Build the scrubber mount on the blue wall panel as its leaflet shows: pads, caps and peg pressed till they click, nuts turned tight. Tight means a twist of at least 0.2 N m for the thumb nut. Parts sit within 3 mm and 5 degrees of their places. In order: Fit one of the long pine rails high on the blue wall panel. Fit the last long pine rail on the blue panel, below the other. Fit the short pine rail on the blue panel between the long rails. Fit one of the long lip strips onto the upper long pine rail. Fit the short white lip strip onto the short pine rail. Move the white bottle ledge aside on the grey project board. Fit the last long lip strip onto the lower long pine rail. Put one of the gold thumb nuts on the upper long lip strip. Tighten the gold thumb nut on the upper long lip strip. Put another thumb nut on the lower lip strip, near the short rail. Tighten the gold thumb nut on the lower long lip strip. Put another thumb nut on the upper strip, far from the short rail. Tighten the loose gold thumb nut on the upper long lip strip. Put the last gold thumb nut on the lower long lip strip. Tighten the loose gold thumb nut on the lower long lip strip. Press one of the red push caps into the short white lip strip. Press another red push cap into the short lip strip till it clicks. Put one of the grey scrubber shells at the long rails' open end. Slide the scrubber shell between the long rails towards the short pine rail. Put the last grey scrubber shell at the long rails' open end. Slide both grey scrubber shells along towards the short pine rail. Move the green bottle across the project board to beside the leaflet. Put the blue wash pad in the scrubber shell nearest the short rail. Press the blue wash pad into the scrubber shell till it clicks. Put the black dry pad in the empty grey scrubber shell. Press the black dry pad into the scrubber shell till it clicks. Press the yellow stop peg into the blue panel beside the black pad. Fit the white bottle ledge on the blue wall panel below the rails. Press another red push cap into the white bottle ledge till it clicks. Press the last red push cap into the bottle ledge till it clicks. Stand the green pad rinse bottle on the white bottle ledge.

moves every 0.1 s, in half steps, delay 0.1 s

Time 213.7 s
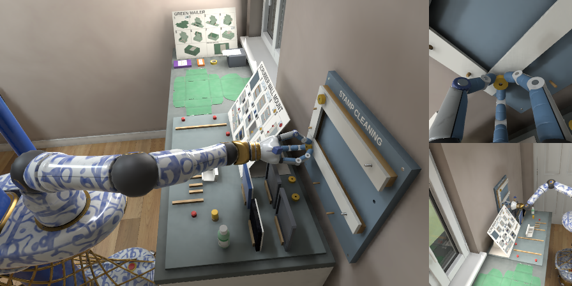C543 R561648401600501507500599488019t500483645i516506646m485510646e450608343

R497502503610500508500
R497502503609500509500e497580468
R497502503603498508500i470491481m525481480e496590473
R497500503565498503500
hold
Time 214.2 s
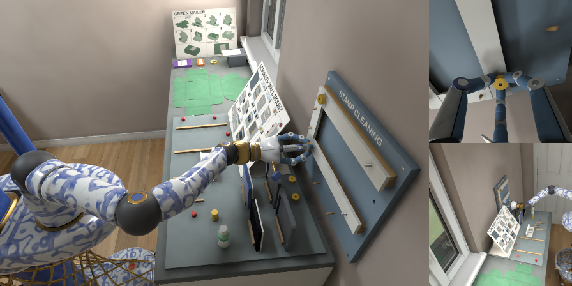C543 R561648401600502508493565576019t500483645i515508646m484509646e449631333

hold
hold
R497500503497500500500t500510495i484495492m515490492
R497500503489500499500t500499500i500499500m501500500
R498500504453500497500i501500500m499500500
R498500504417500493500t500499500i501501500m499501500
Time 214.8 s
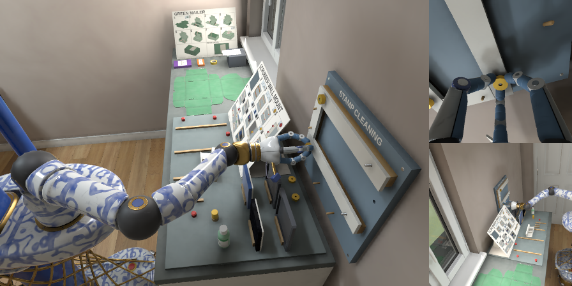C543 R561648401600501508493566575020t500482645i515508646m483509647e449631333

R498498504397500492500t500499499i501501499m499501499
R498500501391500491500t500499499i501501499m498502499
R500500500391500491500t500498499i502501499m497502500
R500498500390500492500t500498500i502501500
R500498500390502492500i502500500
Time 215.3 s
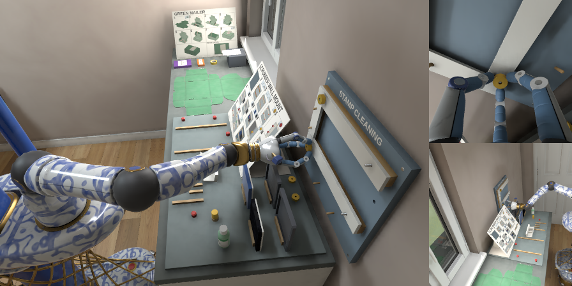C543 R561648401600500509501599485028t500478645i519510646m480511646e450609343

R500498500391502491500i502501500
R500500500391502491500t500499501
R500500500393502493500i501501500
R500498500391502494500t500499501i501501501m499501500
R500498500393502493500t500499500
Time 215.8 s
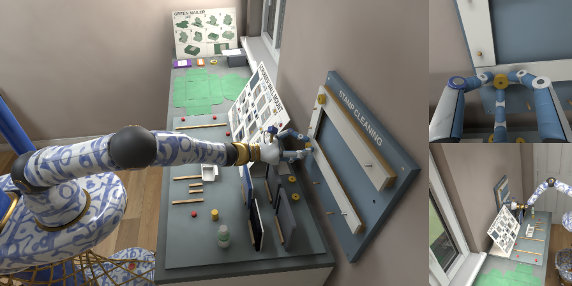C543 R561649401600500508508540409032t500476646i521511646m479512646e449595358

R500500500391500491500t500499500
R500500500391500491500
R500498500391502491500
R498500501398502493500
R500500500437502495500
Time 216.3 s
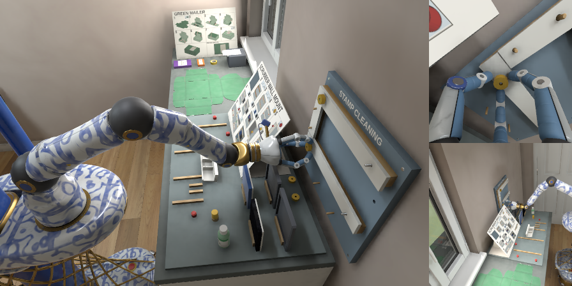C543 R561648401600500509507444417034t500475646i522512647m478513646e446589373

R500500500476502499500
hold
R498498501
Rt500502500i497499500m502499500
R499500498504500499500t500504500i495498500m504498500
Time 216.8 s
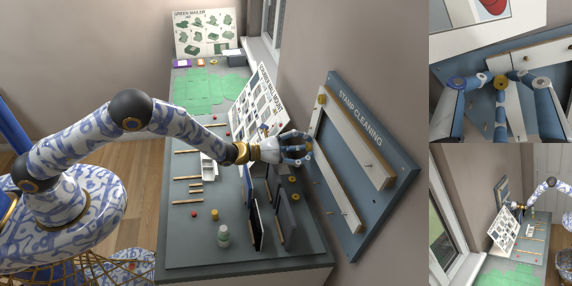C543 R561648401600501508506429430034t500475646i522512647m478513646e446589375

R500500500506500501500
R500500500507500502500t500504500i495497500m504498500
R500498500514500501500t500504500i495497499m504498500
R499500498544500503500t500504500i499499499m504498500
R500500500576500507500t500504501m500500499
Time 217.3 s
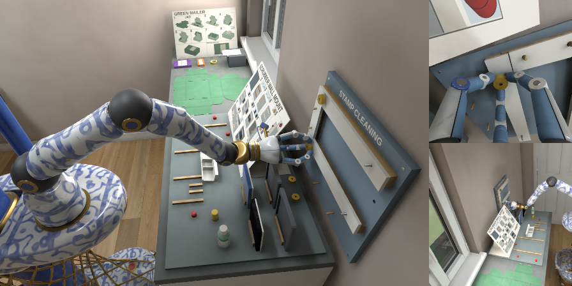C543 R561648401600501508506437423023t500481646i517509647m482511647e446589372

R502500499597500508500t500507497i487494494m510493494
R500500500606500509500t500515491i476488486m520486487
R500500500607500507500t500521486i469483479m528481480
R500502500609498509500i470484480m527482481
R498502501610498508500t500521488i471485480m525482482
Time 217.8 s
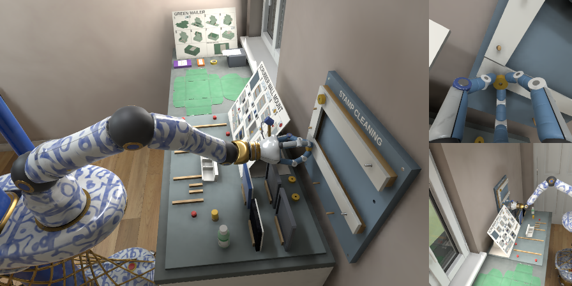C543 R561648401600501507507523403019t500483645i516508646m485511646e449595358

R498500501610498508500
R498500501610500508500
R498500501609500509500
R498500501609498509500
R497500503610498508500
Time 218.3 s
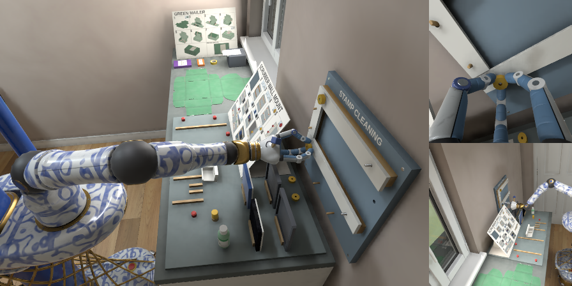C543 R561648401600502507501595469019t500483645i515508646m485510645e450608343

R497500503609500506500
R498500501607500507500
R498500501610498508500
R498500501602498507500
R498500501565500503500m524481483
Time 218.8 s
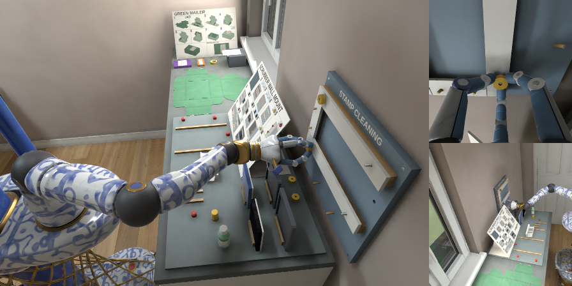C543 R561648401600502508493577563019t500483645i515509646m485510645e450630333

hold
Rt500519490i474486484m521483485
Rt500517491i477488486m519485487
Rt500512495i484492492m513489493
R498498501497500500500t500504498i494497498m505496498
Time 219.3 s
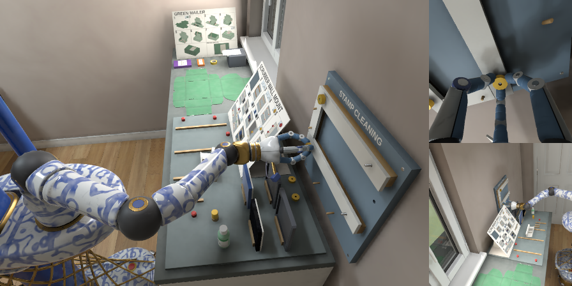C543 R561648401600501508493564577019t500482646i515509646m485509646e449633333

R498498501489500499500t500500499i501500500m500501500
R498498501455500496500t500499500i501501500m499501500
R498498501418500492500t500499499i501501499
R500498500397500492500t500499499i501500499m498501499
R500500500391500491500t500498499i502500499m497502500
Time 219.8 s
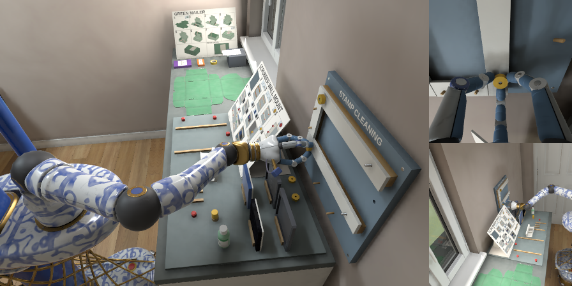C543 R561648401600500508496590544025t500479646i518511647m483510646e450625334

R500500500393500493500t500497500i502501499
R500500500391502494500t500499500
R500498500390502492500i501500500
R500498500391500491500t500500501i502501500m499500500
R500500500391500491500t500499501i502501501m498500500
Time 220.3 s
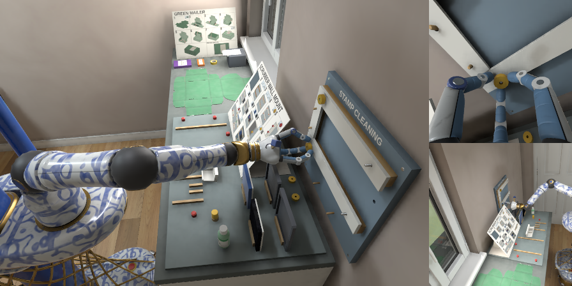C543 R561648401600500509505579439030t500477646i520512646m481512646e450602348

R500500500393502493500t500498501
R500498500393502493500
R500498500391502491500
R500500500390502492500t500499500
R500500500390502492500
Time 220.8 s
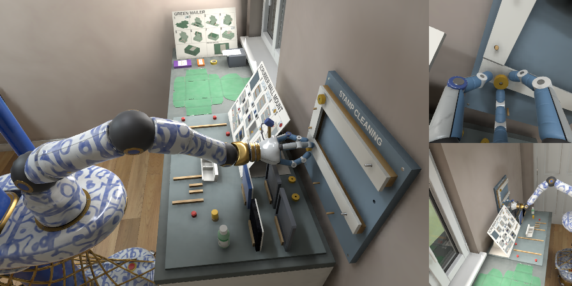C543 R561648401600500508508490401033t500476646i521512646m479512646e448592364

R500498500393500493500
R500498500400502492500
R500498500437502495500
hold
hold
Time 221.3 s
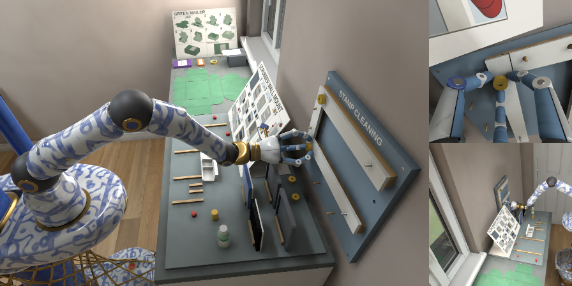C543 R561648401600501508506429429033t500475646i521512646m479512646e446589374

R500500500500500500500
hold
hold
R497500500504500502500t500502500i498499500m502499500
R497500500508500501500t500505500i496498500m503498500
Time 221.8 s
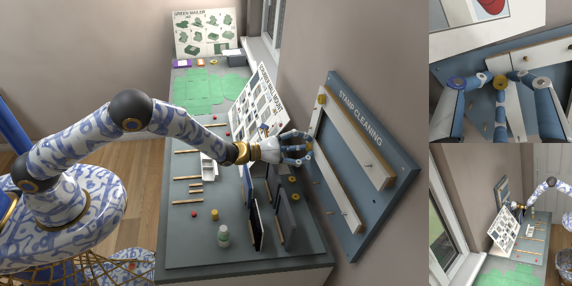C543 R561648401600501508506430429033t500475646i521512647m479512646e446589374

R500500500508500501500
R502500499513500500500t500505500i496497500m503498500
R500500500542500504500t500505500i496497500m504498500
R500500500576500507500i496497500m500501500
R500500500597500508500t500501499i498499499m501499499
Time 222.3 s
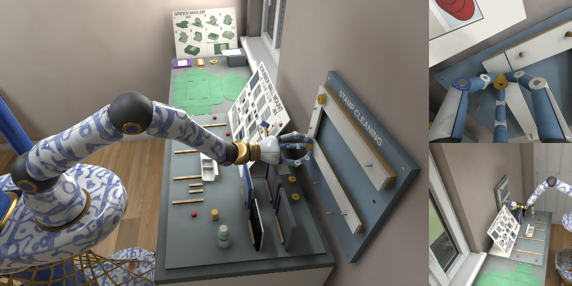C543 R561648401600501508508457410023t500482647i518509647m482511647e447590370

R502500499606500509500t500509496i487494493m512493494
R500500497609500509500t500517491i476489485m522487487
R499502498610500508500t500522488i470486480m527484482
R499502498610500508500i470488480
R499502498609498509500t500520488
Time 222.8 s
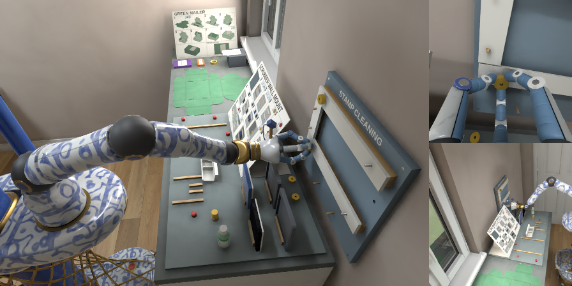C543 R561648401600501507506552415019t500484646i517506646m485511645e449597355

R499502498609498509500i470490481m524483483
R499504498609500509500
R499504498610500508500i469491481
R497504500610500508500
R498504501610498508500
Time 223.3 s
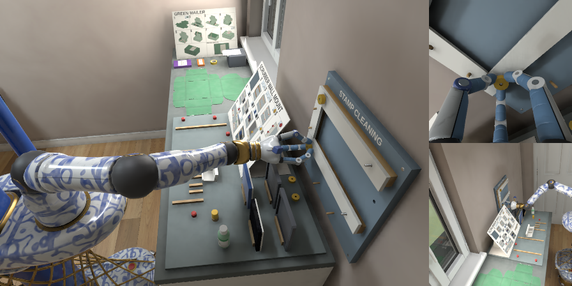C543 R561648401600501507500599488019t500484645i516506646m484510645e450608343

R498504501610498508500e498578460
R497504503610498508500
R497502503603500508500
R497502503566500505500
hold
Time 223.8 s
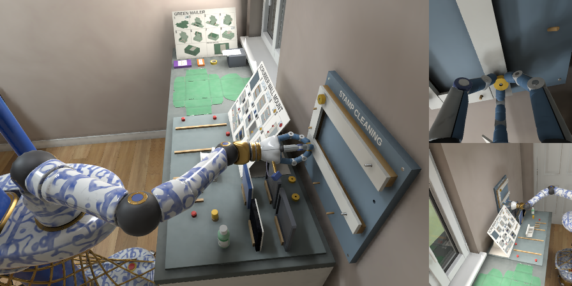C543 R562648401600501508493565576019t500484645i516507646m484509646e450631333

hold
Ri470491481m526484482
Rt500515492i477493487m520487488
R498500504497498500500t500505498i492497497m507495497
R497500505487498500500t500499500i501500500m500501500
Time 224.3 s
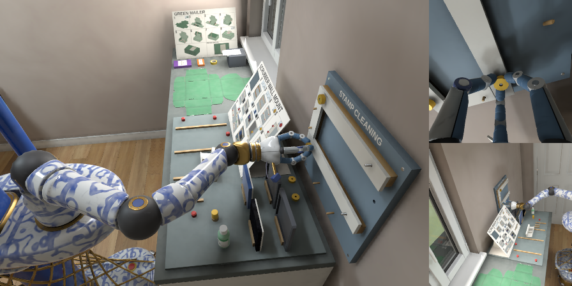C543 R562648401600501508493564577019t500484645i516507646m483509646e449632332

R497500505452500495500t500499500m499501500
R499502506417500493500t500499500i501501500m499501500
R500502503397500492500t500499499i501501499m499501499
R500500503391500491500t500498499i503502500m497502500
R500500503390500492500t500498499i503501499m498501500
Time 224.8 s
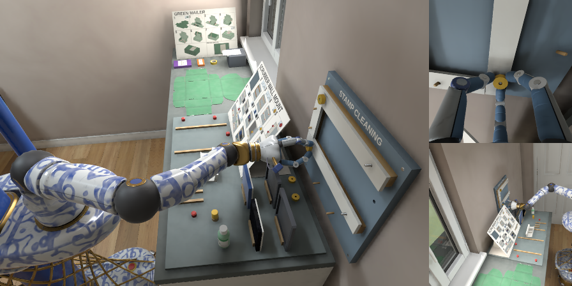C543 R561648401600500508498597526025t500480646i518509646m481510646e450621336

R500500500390500492500
R500498500390502492500
R500498500391502491500i501501500
R500498500390502492500t500499501i501502501
R499500498393502493500t500498501m499501501
